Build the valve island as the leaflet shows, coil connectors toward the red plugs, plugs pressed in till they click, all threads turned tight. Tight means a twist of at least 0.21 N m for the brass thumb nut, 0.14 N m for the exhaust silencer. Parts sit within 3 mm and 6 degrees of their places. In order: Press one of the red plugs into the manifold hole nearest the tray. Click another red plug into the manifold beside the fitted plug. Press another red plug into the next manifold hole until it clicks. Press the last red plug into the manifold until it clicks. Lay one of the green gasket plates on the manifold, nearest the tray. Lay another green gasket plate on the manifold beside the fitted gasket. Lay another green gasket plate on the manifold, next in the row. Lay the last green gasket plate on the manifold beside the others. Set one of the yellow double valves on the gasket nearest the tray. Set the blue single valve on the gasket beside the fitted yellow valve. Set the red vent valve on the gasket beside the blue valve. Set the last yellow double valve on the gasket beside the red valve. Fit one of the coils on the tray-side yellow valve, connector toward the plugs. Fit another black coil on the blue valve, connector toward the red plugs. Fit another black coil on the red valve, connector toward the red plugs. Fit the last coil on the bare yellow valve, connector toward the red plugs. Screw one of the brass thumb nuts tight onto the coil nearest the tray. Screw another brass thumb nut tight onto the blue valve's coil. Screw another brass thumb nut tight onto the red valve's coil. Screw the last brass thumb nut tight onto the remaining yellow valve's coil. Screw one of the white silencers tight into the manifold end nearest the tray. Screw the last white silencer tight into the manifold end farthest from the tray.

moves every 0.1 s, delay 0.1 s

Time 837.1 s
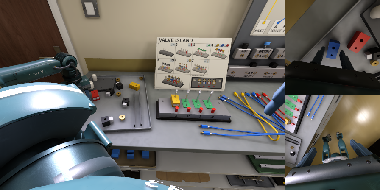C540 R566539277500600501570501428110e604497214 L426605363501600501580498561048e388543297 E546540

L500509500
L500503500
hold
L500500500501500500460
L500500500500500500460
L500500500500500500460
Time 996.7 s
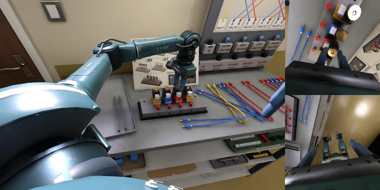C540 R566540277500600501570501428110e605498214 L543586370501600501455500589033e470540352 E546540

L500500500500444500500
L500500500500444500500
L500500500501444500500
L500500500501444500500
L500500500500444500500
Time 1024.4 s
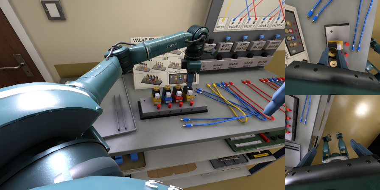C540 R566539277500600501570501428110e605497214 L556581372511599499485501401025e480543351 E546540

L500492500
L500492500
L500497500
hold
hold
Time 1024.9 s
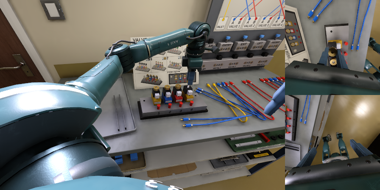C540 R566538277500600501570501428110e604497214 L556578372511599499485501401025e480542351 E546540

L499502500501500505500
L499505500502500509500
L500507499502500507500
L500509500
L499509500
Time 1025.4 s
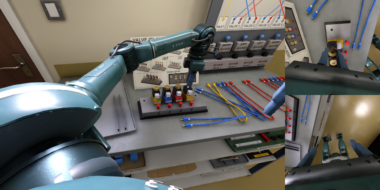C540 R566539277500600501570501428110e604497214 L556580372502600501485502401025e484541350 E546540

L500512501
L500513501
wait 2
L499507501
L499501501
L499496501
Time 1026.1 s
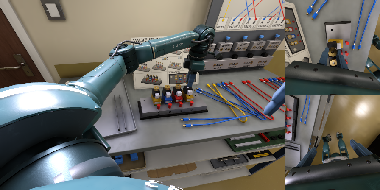C540 R566539277500600501570501428110e605497214 L556581372503600502485502401025e484542350 E546540

L500492500
hold
L500497500
hold
hold
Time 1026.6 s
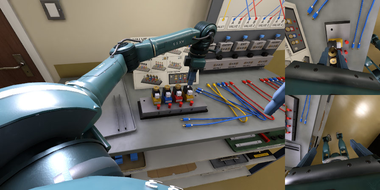C540 R566538277500600501570501428110e604497214 L556578372502600501485502401025e485540350 E546540

L499502500499500495500
L498504499498500490500e479503506
L497506499498500492500e481505504
L499508500e491505501
L501510500
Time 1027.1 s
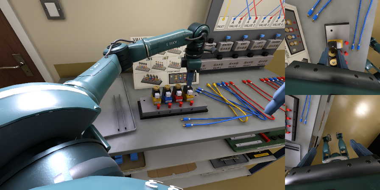C540 R566538277500600501570501428110e605497214 L555580372511599499485501401025e478542351 E546540

L501511500
hold
hold
hold
L500506500
L501500500
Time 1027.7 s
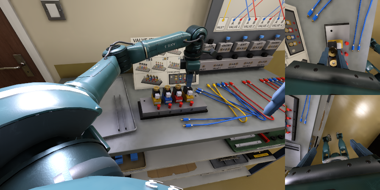C540 R566539277500600501570501428110e605498214 L555581372513599500485501401025e478543351 E546540

L501495500
L500491499
L500493499
L500497500
hold
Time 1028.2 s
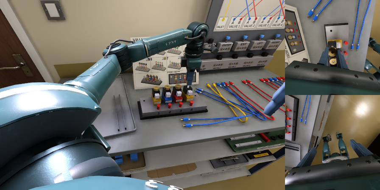C540 R566539277500600501570501428110e605497214 L555578372511599499485501401025e478541351 E546540

hold
L500502501501500505500
L500505501502500510500
L500507501
L500509501501500503500
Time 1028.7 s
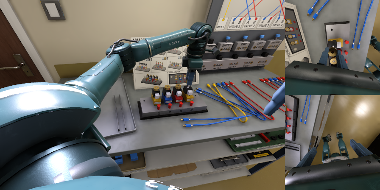C540 R566539277500600501570501428110e605497214 L555579372504600500485501401025e482540350 E546540

L499511500
L500512500
L500513500
hold
hold
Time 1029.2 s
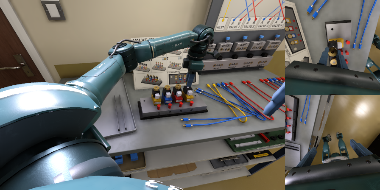C540 R566539277500600501570501428110e605498214 L556581373503600502485502401025e483541350 E546540

L500507500
L500501500
L500496500
L500493500
L499493499
hold
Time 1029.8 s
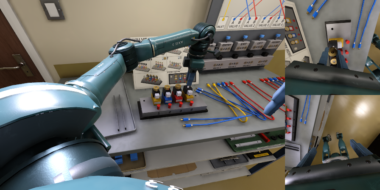C540 R566539277500600501570501428110e604497214 L555579372501600501485501401025e484540350 E546540

hold
hold
L503502499499500494500
L505504499499500490500
L502507499499500493500
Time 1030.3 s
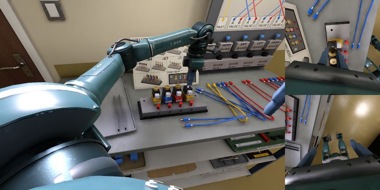C540 R566539277500600501570501428110e604497214 L556579372507600500485501401025e482540350 E546540

L501508500499500497500
L501509500
L500509500
L500506500
L500502500
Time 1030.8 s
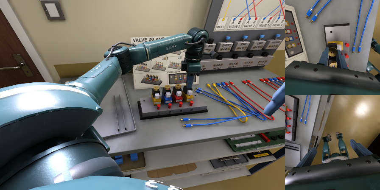C540 R566539277500600501570501428110e605497214 L556583372512599499485501401025e479543351 E546540

hold
hold
L499502500502524505500
L498502500504548510500
L498502500504557508500
L498502500503559504500
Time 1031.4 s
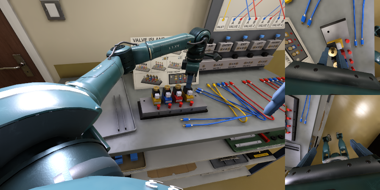C540 R566539277500600501570501428110e605497214 L556583372505600500453502412025e482542350 E546540

L499502500501559501500
L499502500501559501500
L499502500501558501500
L498502499501559501500
L498502499501559500500
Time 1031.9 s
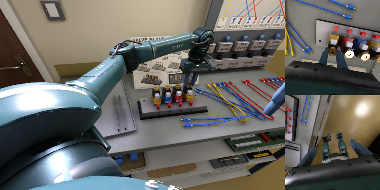C540 R566539277500600501570501428110e604497214 L556583372502600500400502501025e484541350 E546540

L498502499501558500500
L498502499500558501500
L498502499500559501500
L498502499500559501500
L497502499501559501500
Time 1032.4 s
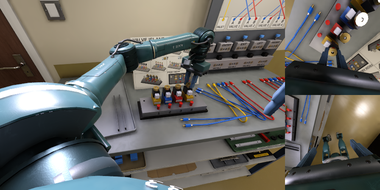C540 R566539277500600501570501428110e604497214 L557583372502600501455501589025e484540350 E546540

L497502499501559500500
L497502499501559501500
L497502500501559501500
L497502500501559501500
L497502500501558501500
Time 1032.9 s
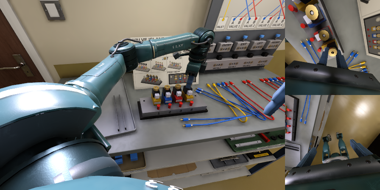C540 R566539277500600501570501428110e604497214 L557583371502600500558498581025e484540350 E546540

L497502500501558500500
L497502500501558500500
L497502500501559500500
L497502500501559500500
L497502501501558501500
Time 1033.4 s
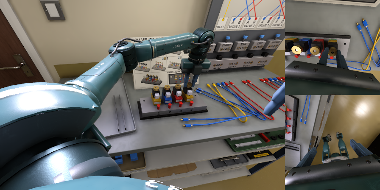C540 R566539277500600501570501428110e604497214 L556583371502600501599498486025e483540350 E546540

L498502501500558501500
L498502501500555501500
L498502500501535501500
L498502500
hold
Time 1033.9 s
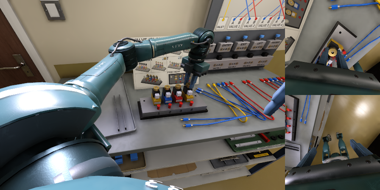C540 R566539277500600501570501428110e604497214 L556583371502600500547499412025e483539350 E546540

hold
L498502500500501501510
L498502500500501501508
hold
hold
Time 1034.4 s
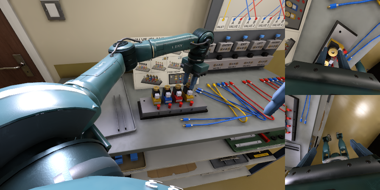C540 R566539277500600501570501428110e605497214 L556584371501600500545499411033e483539350 E546540

L501500500501487500500
L501500500500465500500
L501500500500449500500
L500500500500444500500
L500500500500444500500
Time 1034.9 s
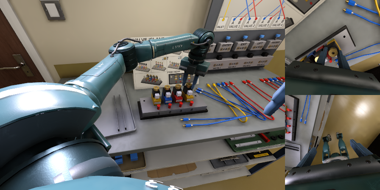C540 R566539277500600501570501428110e605497214 L556584372501600501585499448033e484540350 E546540

L500500501500444500500
L500500500500444500500
L500500500500444500500
L500500500500443500500
L500500500500444500500
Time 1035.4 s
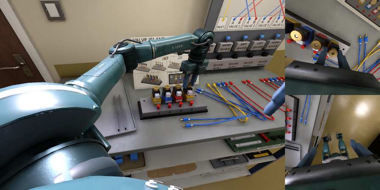C540 R566539277500600501570501428110e605497214 L556584372501600501587498549033e484540350 E546540

L500500500500444500500
L500500500500444499500
L500500500500444499500e498498501
L500500500500444500500
L500500500500444500500
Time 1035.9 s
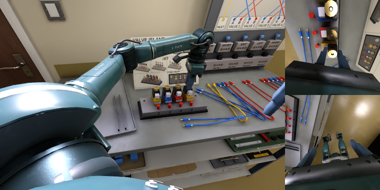C540 R566539277500600501570501428110e605497214 L556584372502600501500499600033e483541350 E546540

L500500500499444500500
L500500500499444500500
L500500500500444500500
L500500500500444500500
L500500500500443500500
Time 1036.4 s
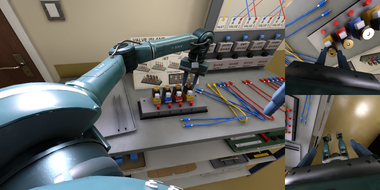C540 R566539277500600501570501428110e605497214 L556584372502600501413501550033e484541350 E546540

L500500500500443500500
L500500500500444500500
L500500500500444500500
L500500500499444500500
L500500500499444500500
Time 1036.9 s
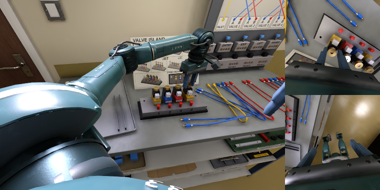C540 R566539277500600501570501428110e605497214 L556584372502600501414502449033e483542350 E546540

L500501500499443500500
L500501500500456500500
L500500500500479501500
L500499500500495501485
L500500500500500500500
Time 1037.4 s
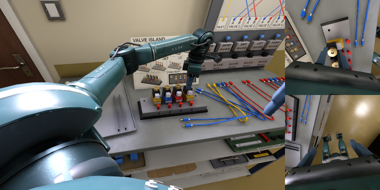C540 R566539277500600501570501428110e605497214 L556584372501600501469501405033e484543350 E546540

hold
hold
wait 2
L499500499500513500490
L499500499500535500500
L499500499500551500500
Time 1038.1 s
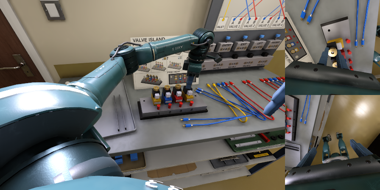C540 R566539277500600501570501428110e604497214 L556584372502600501462501407025e484543349 E546540

L499500499500557500500
L499500499500557500500
L499500499500557500500
L499500498500558500500
L498500498500557500500
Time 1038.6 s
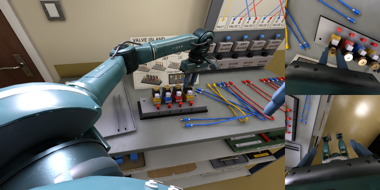C540 R566539277500600501570501428110e604497214 L556584372502600501402502482025e484542349 E546540

L498500498500557500500
L498500498500557500500
L497500498500557500500
L497501499500558500500
L497501499500557500500
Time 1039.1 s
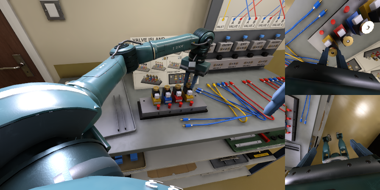C540 R566539277500600501570501428110e604497214 L556584372502600501436501577025e484541349 E546540

L497501499500557500500
L496501499500557500500
L496501500500557500500
L496501500500557501500
L496501500501557501500
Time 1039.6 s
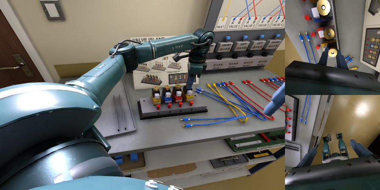C540 R566539277500600501570501428110e604497214 L557584371502600500536499593025e484541350 E546540

L497501501501557500500
L497501501501557500500
L497501501501557500500
L497501501501557500500
L497501501501556500500
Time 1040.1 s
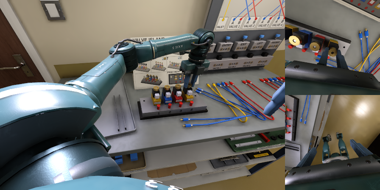C540 R566539277500600501570501428110e604497214 L556584371502600500599498515025e484540350 E546540

L498501501501557500500
L498501501501557500500
L498501501501557500500
L499501501500545500500
L499501501500522500500
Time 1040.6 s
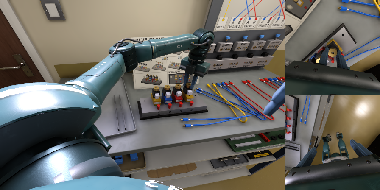C540 R566539277500600501570501428110e604497214 L556584371502600501562499421025e483540350 E546540

hold
L499501501500501500500
hold
hold
L499501500500500500510
L499501500500500500508
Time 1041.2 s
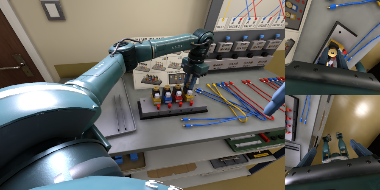C540 R566539277500600501570501428110e604497214 L556584372502600500545500411025e483540350 E546540

hold
hold
L501499500500487500500
L501499500500465500500
L500500500500450500500
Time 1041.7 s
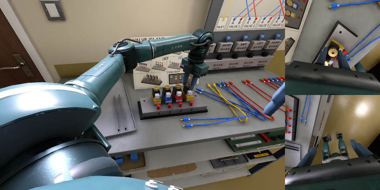C540 R566539277500600501570501428110e605497214 L556584372502600500552500415033e483540350 E546540

L500500500500445500500
L500500500500444500500
L500500500500443500500
L500500500500443500500
L500500500500444500500
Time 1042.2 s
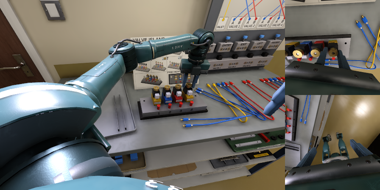C540 R566539277500600501570501428110e605497214 L556584372502600501600498498033e483540350 E546540

L500500500499444500500e499498501
L500500500499444500500
L500500501500444500500
L500500500500443500500
L500500500500444500500
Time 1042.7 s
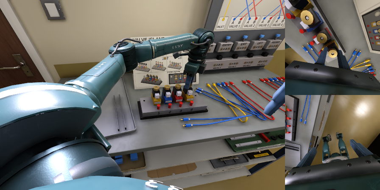C540 R566539277500600501570501428110e604497214 L556584372502600500551499586033e484540350 E546540

L500500500500444500500
L500500500500444500500
L500500500500444500500
L500500500500443500500
L500500500500444500500
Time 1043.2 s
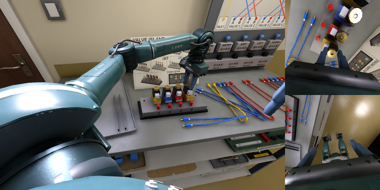C540 R566539277500600501570501428110e604497214 L556584372502600501450500587033e483541350 E546540

L500500500500444500500
L500500500500443500500
L500500500500444500500
L500500500499444500500
L500500500499443500500
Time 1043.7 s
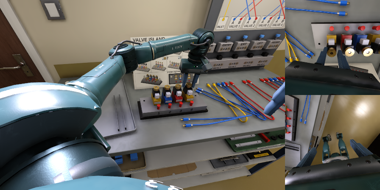C540 R566539277500600501570501428110e604497214 L556584372502600501400502499033e484541350 E546540

L500500500500444500500
L500500499500444500500
L500500500500444500500
L500501500499457500500
L500501500499479500500
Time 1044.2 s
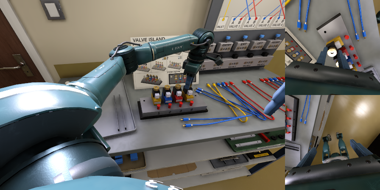C540 R566539277500600501570501428110e604497214 L556584372502600501452502412033e484542350 E546540

L500500500500494500485
hold
hold
hold
L499500499500513501500
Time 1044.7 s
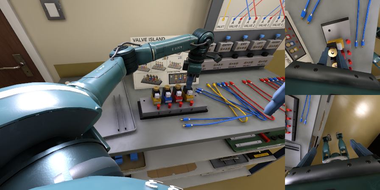C540 R566539277500600501570501428110e604497214 L556584372502600501469501405026e484543349 E546540

L499500499500535501500
L499500499500551500490
L499500499500556500500
L499500499500558500500
L499500498500558500500
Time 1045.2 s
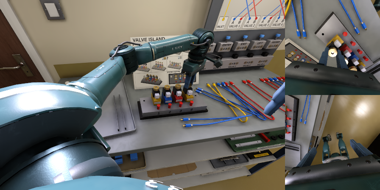C540 R566539277500600501570501428110e604497214 L556584372502600501418502443025e484542349 E546540

L499500498500557500500
L498500498500557500500
L498500498501557500500
L498500498501557500500
L497500498500557500500
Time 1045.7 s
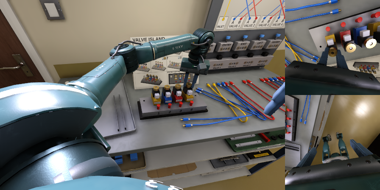C540 R566539277500600501570501428110e604497214 L556584372502600501410501543025e484541349 E546540

L497500498500558501500
L497500499500557501500
L496500499500557501500
L496500499500557501500
L496500500501557500500
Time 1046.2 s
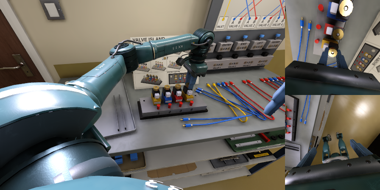C540 R566539277500600501570501428110e604497214 L557584372502600501494500600025e484541349 E546540

L496500500501557500500
L496500500501557501500
L496500501501557501500
L497500501501557501500
L497500501501557500500
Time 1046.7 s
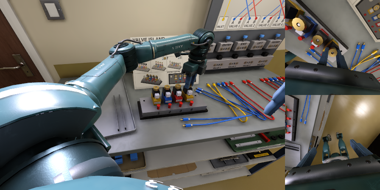C540 R566539277500600501570501428110e604497214 L556584371502600500584498554025e484540350 E546540

L497500501501557500500
L497500501501557500500
L498500501501556500500
L498500501501557500500
L498500501501557500500
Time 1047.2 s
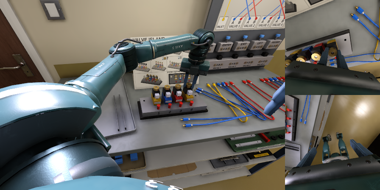C540 R566539277500600501570501428110e604497214 L556584371501600500589499454025e484540350 E546540

L499500501501544500500
L499500501500522500500
hold
hold
L499500501500500500510
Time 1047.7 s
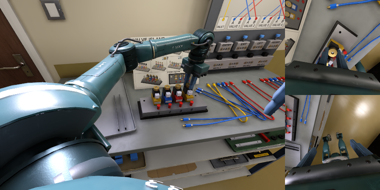C540 R566539277500600501570501428110e604497214 L556584372501600500546500411025e484540350 E546540

L499500501500500500508
L500500500
hold
L501500499500497500500
L500500500500477500500
